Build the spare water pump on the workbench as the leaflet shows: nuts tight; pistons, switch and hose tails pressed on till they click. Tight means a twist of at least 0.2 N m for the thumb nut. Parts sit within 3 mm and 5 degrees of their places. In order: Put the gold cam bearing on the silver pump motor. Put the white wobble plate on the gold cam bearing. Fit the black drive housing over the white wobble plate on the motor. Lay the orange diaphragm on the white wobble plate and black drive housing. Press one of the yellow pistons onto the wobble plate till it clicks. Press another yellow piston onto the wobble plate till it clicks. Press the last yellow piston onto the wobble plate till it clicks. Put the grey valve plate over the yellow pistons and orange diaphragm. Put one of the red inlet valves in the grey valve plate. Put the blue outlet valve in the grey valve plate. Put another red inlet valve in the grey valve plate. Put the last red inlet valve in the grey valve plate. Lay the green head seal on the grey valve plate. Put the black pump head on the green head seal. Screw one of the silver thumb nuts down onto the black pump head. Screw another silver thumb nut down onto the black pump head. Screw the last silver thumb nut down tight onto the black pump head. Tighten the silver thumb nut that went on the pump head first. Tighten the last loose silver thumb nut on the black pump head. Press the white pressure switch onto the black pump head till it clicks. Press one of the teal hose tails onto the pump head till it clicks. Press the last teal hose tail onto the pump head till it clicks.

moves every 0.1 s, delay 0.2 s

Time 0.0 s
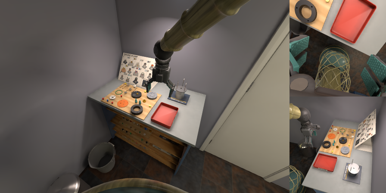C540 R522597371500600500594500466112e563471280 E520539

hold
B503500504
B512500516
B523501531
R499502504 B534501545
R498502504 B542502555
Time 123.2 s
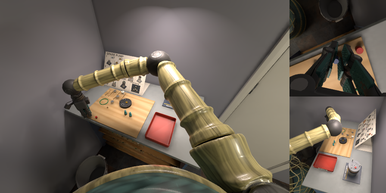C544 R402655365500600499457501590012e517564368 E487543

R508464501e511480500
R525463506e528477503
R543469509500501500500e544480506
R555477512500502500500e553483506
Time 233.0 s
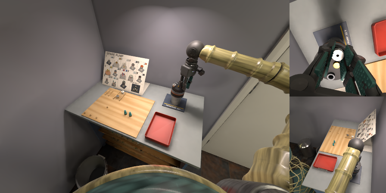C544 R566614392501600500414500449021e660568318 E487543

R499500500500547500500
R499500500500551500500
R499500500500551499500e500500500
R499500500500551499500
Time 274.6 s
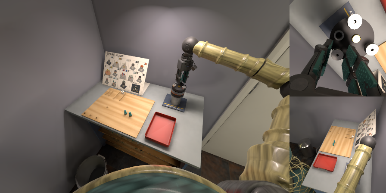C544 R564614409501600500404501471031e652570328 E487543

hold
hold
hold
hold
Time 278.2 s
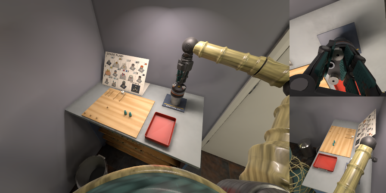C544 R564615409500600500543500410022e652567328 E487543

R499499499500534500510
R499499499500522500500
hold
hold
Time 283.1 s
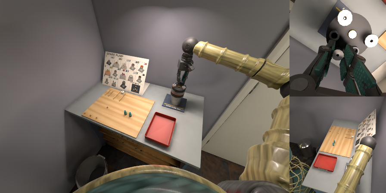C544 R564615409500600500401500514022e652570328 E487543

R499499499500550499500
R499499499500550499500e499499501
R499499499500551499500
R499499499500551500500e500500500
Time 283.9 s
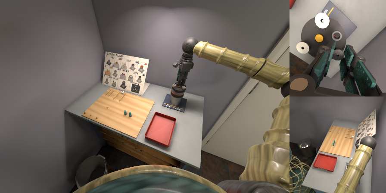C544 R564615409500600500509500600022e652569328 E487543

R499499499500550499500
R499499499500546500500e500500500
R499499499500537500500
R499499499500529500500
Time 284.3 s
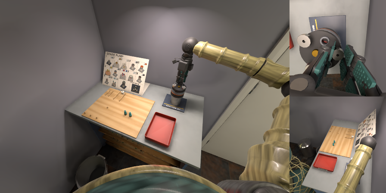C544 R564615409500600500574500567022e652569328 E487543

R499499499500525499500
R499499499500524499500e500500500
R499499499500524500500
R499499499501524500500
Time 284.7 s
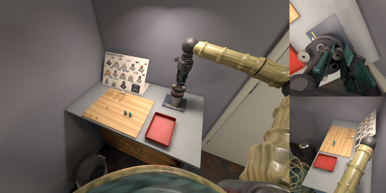C544 R564615409501600500596500529022e652568328 E487543

R499499499501524500500e500501500
R499499499500524500500
R499499499500524500500
R499499499500524500500
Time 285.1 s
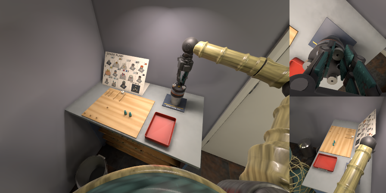C544 R564615409500600500600500493022e652568328 E487543

R499499499500525500500e499500501
R499499499500525500500
R499499499500524500500
R499499499500524500500e499500501
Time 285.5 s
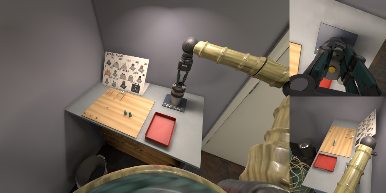C544 R564615409500600500591500458022e652568328 E487543

R499499499500525499500
R499499499500522499500
R499499499500515500500
R499499499500511500500
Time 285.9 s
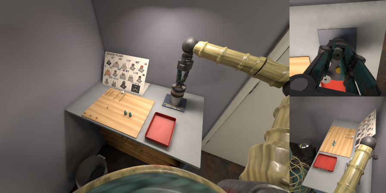C544 R564615409501600500570500429022e652568328 E487543

R499499499500509500500
R499499499500508500500e500504501
R499499499500508500500
R499499499500509500500
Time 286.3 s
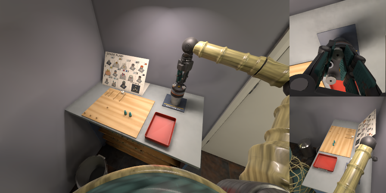C544 R564615409501600500558500418022e652567328 E487543

R499499499500509500500
R499499499500509500500
R499499499500509500500
R499499499500508500500
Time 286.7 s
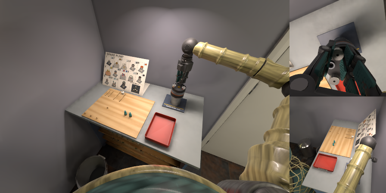C544 R564616409501600500548500412022e652568328 E487543

R499499499500500500500
hold
hold
hold
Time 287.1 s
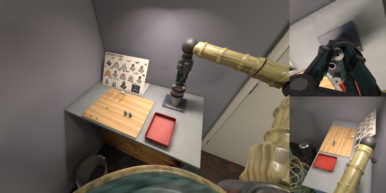C544 R564616409501600500543500410022e652568328 E487543

hold
R499499499500508500500
R499499499500515500500
R499499499500512500500
hold
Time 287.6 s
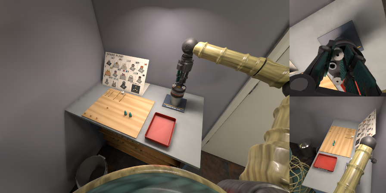C544 R564616409501600500536500407022e652568328 E487543

hold
R499499499500502500510
hold
hold
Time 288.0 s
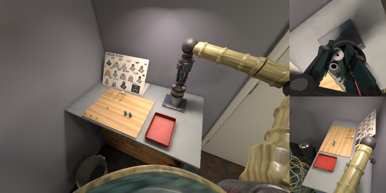C544 R564616409500600500530500405022e652568328 E487543

R500500500500500500500
R500499500
R499494500
R498488499500498500500
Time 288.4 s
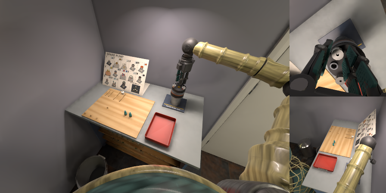C544 R565616409500600500529500404032e652568328 E487543

R497487498500485500500e499499501
R496490496500471500503e499500501
R495495495500461500500e499500501
R494498495500455500500e499500501
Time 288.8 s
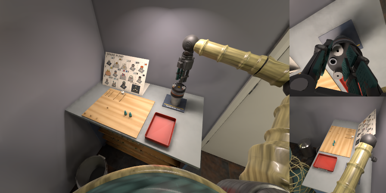C544 R564612409500600500543500410032e652567328 E487543

R494499496500453500500e500503501
R494499496500453500500e500504501
R495500496500453500500
R496500496500453500500
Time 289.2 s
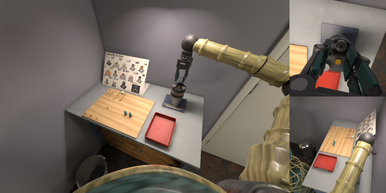C544 R562611407500600501590500456035e652568328 E487543

R496499496500453500500e500500500
R495500496500453500500e500504501
R495500497500453500500e500504501
R496500497500452500500e499501501
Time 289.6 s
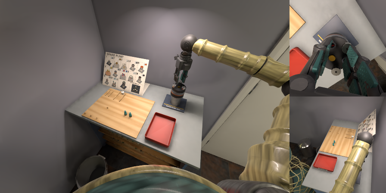C544 R560611405500600501597500525035e652567328 E487543

R496500497500452500500e500501500
R496499497500452500500e499500501
R496499497500453500500e499500501
R496500496500453500500e499501501
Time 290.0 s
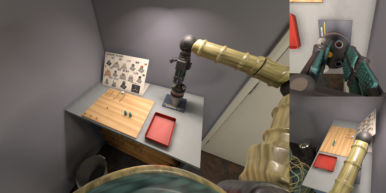C544 R558611404500600500556500583035e652568329 E487543

R496500496500453500500e500504501
R496499497500453500500e499504502
R496500497500453500500
R495500497500452500500
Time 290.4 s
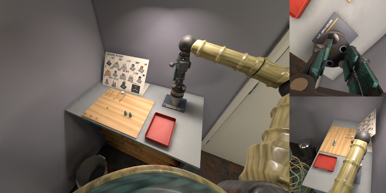C544 R557611403500600500489500599035e651570329 E487543

R495499496500452500500e499500501
R495499496500453500500e500504501
R496500496500452500500e499502501
R496500497500452500500e498501502
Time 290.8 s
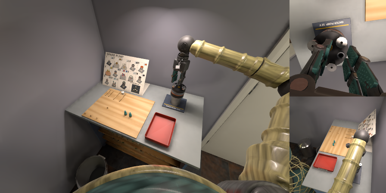C544 R555611401500600500427500568035e651569330 E487543

R495500496500452500500e498501502
R494499496500452500500e498500502
R494501495500454500500e498501502
R495502495499456500500e500503501
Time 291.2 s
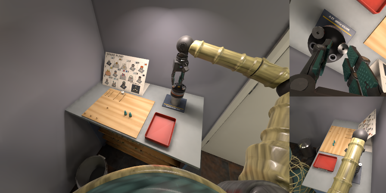C544 R554611400500600500400500502035e650570330 E487543

R496505496499465500500e500505501
R496509497500476500500e499504501
R497510498500488500500
R499509499500496500478
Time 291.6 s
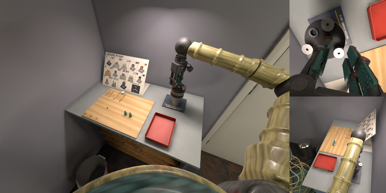C544 R552613398501600500415500447035e650571331 E487543

hold
R500502500
R500500500500501500500
hold
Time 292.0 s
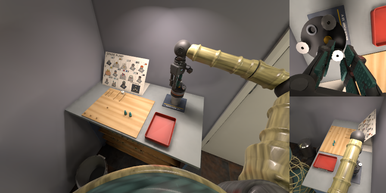C544 R551615398501600500420500441022e650572331 E487543

hold
R500500499500513500500
R500500499500527500500
R500500499500539500500e500500500
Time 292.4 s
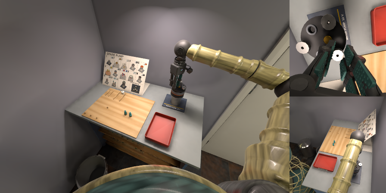C544 R551615398500600500418500443022e650572331 E487543

R500500499500547499500
R500500499500550499500e499500501
R500500499500551499500
R501500499500551499500e500500500
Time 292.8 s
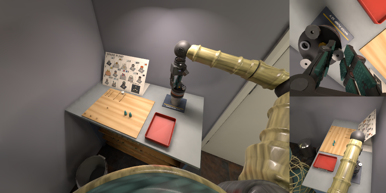C544 R551616398500600500400500499022e650571331 E487543

R501500499500551499500
R501500499500551499500
R501500499500550499500e500499500
R501500499500551499500
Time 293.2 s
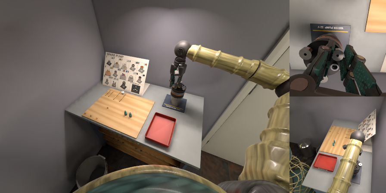C544 R551616398500600500427500568022e650571331 E487543

R501500499500551499500e500500500
R501500499500550499500
R501500499500551499500e500499500
R501500499500551499500
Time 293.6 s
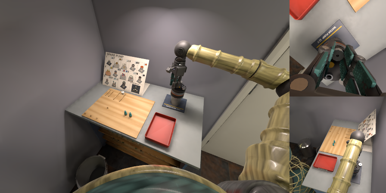C544 R551616398500600500492500600022e650570330 E487543

R501500499499551499500e500498500
R501500499499547499500
R501500498500538499500e500501500
R501500498500529499500
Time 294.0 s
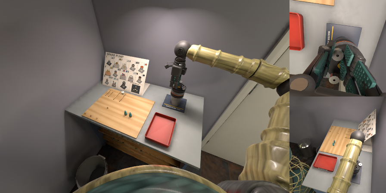C544 R551616398500600500562500579022e650570330 E487543

R501500499500526499500
R500500499500526499500
R500500499500525499500
R500500499500525500500e500501500
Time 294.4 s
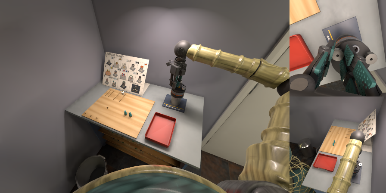C544 R551616398500600500589500545022e650569330 E487543

R500500498500526500500
R500500498499526500500
R500500499499525500500e499501501
R500500499500523499500
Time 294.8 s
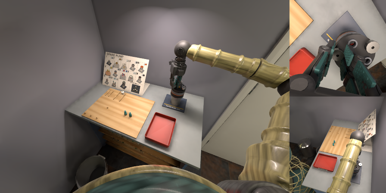C544 R551616398500600500600500510022e650569330 E487543

R500500499500517499500
R500500499500512500500
R500500499500509500500
R500500499500509500500
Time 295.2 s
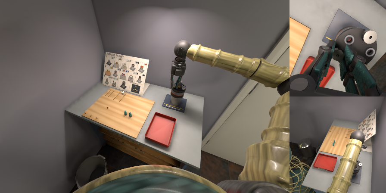C544 R551616398500600500598500482021e650568330 E487543

R500500499500509500500
R500500499500509500500
R500500499500509500500
R500500499499509499500
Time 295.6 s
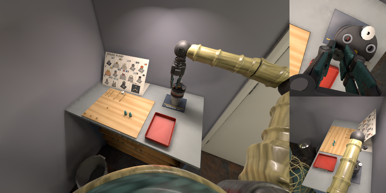C544 R551616398500600500595500470021e650568330 E487543

R500500499499509499500e500503501
R500500499500509500500
R500500499500509500500
R500500499500509500500
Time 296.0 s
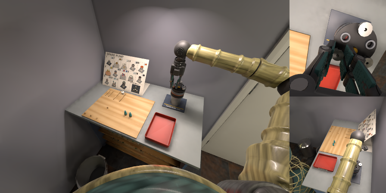C544 R551616398500600500591499458021e650568330 E487543

R500500499500509500500
R500500499500509500500
R500500499500509500500
R500500499500510499500
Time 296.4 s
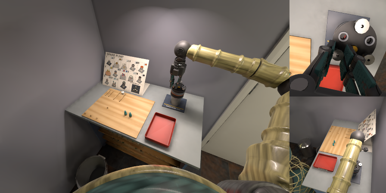C544 R551616398500600500585500448021e650568330 E487543

R500500499500510499500
R500500500500497500500
hold
hold
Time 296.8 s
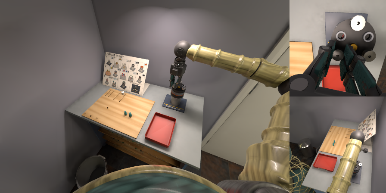C544 R551616398500600500579500439021e650568330 E487543

R500499499500500500500
hold
R500499499500502500500
R499499499500510500500
R499499500500516500500
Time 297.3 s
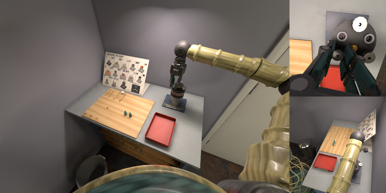C544 R551616398500600500582500443021e650568330 E487543

R499499500500511500500
hold
R500499499500502500500
hold
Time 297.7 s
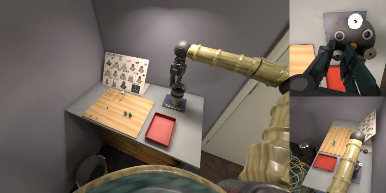C544 R551616398500600500573500432021e650567330 E487543

hold
R500499499500501500510
hold
hold
R499500500
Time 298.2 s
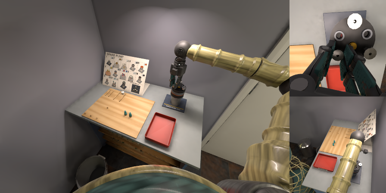C544 R551616398500600500573500431026e650567330 E487543

R499498500
R499492500e499500501
R500488499500496500500e499501501
R502489498500481500500e502500498
R505492497500467500503e504501496
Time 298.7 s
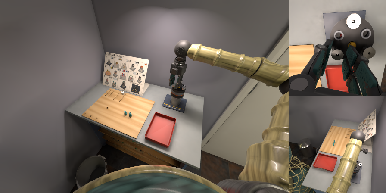C544 R551615398500600500572500431031e650567330 E487543

R506495497500458500500e505501495
R506498497500454500500e505503495
R505499497500451500500e505503495
R505500497500451500500e503501496
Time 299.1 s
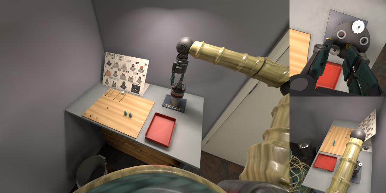C544 R553612397500600500594500467034e651568329 E487543

R505499498501451500500e503501496
R504499498501451500500e504504496
R504500497500452500500e503503497
R504500497500451500500e502501497
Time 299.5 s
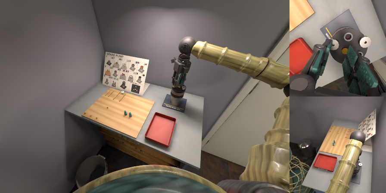C544 R556611396499600500592500539034e653568327 E487543

R504500498500451500500e503503497
R504499498500452500500e503503497
R504500498500451500500e502500497
R503500497500451500500e503503497
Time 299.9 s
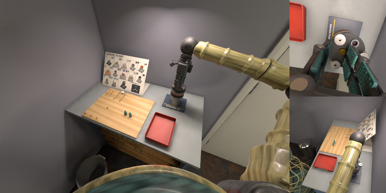C544 R558611396499600500543500590034e655570325 E487543

R503499497500451500500
R504500498500452500500
R504500498500451500500e503502496
R504499498500451500500e504505496
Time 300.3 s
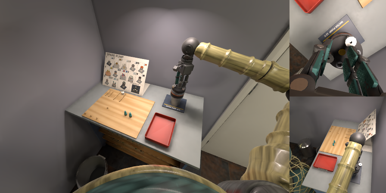C544 R560612395500600500471500596034e656571324 E487543

R504499498500452500500e504504496
R505499497500451500500e503500496
R505500496500451500500e504502495
R505499497500451500500e504501495
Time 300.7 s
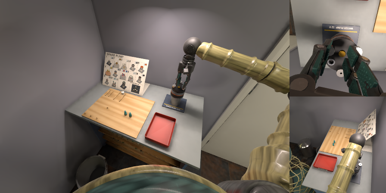C544 R562611394500600500415500552034e657571323 E487543

R506501497500452500500e505502494
R505502497500456500500e503504496
R504506497500465500500
R503509498500476500500
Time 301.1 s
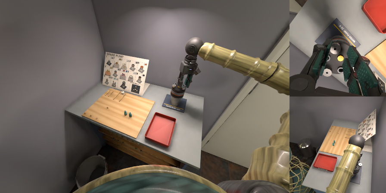C544 R564611393500600500402500482034e659572320 E487543

R502510499500489500500
R501509500500497500478
hold
hold
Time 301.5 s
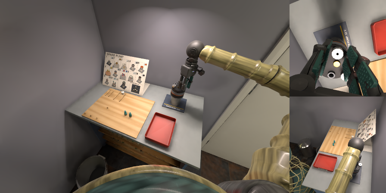C544 R566615392501600500415500447034e660573319 E487543

hold
hold
hold
R499500500500513500500
R499500500500528500500
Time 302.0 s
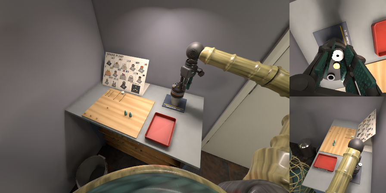C544 R566616392500600500415500447022e660573319 E487543

R499500500500539500500e499501501
R500500500500546499500
R500500500500550499500
R500500500501551499500e500500500
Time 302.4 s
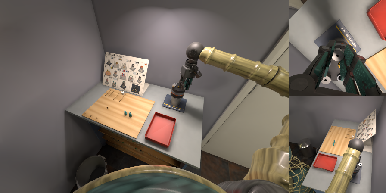C544 R566616392500600500401500489022e660573319 E487543

R500500500501551499500
R500500500500551499500
R500500500500551499500e499499501
R500500500500551499500
